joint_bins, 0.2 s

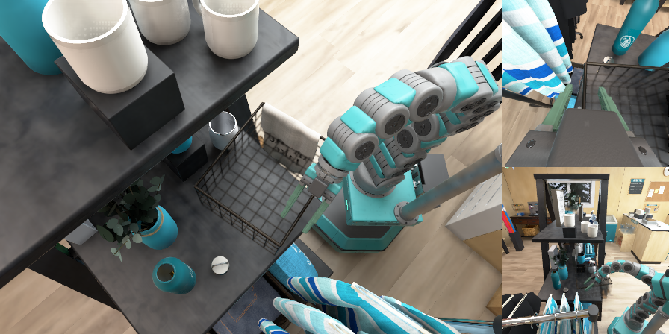R joints -19 -4 -3 23 30 22 -39, 422 284 159, 40 55 -74, 81 -59 0, 51. Torso joints 203. Camera 541 472 916, -1 -39 -92, -100 -1 2

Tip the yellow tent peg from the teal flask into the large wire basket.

129 130 126 125 132 125 138 254 128
